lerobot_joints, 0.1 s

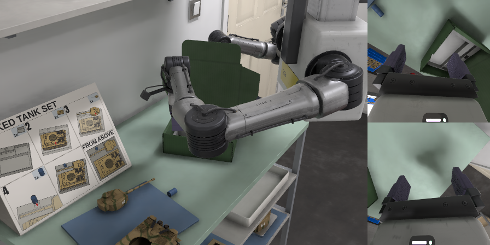R joints -33 52 33 137 57 -90 21, 305 -450 108, 33 0 -94, 0 -100 0, 94. L joints 79 20 -83 107 81 -96 86, 450 10 172, 0 0 -100, 0 -100 0, 94. Torso joints 371. Base. Camera 525 1198 832, -7 -87 -49, -100 8 1
{"right_j1.pos": -32.7, "right_j2.pos": 52.3, "right_j3.pos": 32.6, "right_j4.pos": 137.0, "right_j5.pos": 56.6, "right_j6.pos": -90.2, "right_j7.pos": 20.6, "right_grip.pos": 100, "left_j1.pos": 79.1, "left_j2.pos": 19.7, "left_j3.pos": -82.8, "left_j4.pos": 107.1, "left_j5.pos": 81.2, "left_j6.pos": -96.3, "left_j7.pos": 86.4, "left_grip.pos": 100, "t1.pos": 370.7, "forward.pos": 0.0, "left.pos": 0.0, "turn_left.pos": 0.0}

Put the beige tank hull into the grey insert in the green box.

{"right_j1.pos": -32.9, "right_j2.pos": 52.2, "right_j3.pos": 32.8, "right_j4.pos": 137.0, "right_j5.pos": 56.7, "right_j6.pos": -90.3, "right_j7.pos": 20.5, "right_grip.pos": 100, "left_j1.pos": 79.1, "left_j2.pos": 19.6, "left_j3.pos": -82.8, "left_j4.pos": 107.2, "left_j5.pos": 81.2, "left_j6.pos": -96.3, "left_j7.pos": 86.5, "left_grip.pos": 100, "t1.pos": 370.7, "forward.pos": 9.5, "left.pos": 11.3, "turn_left.pos": -1.2}
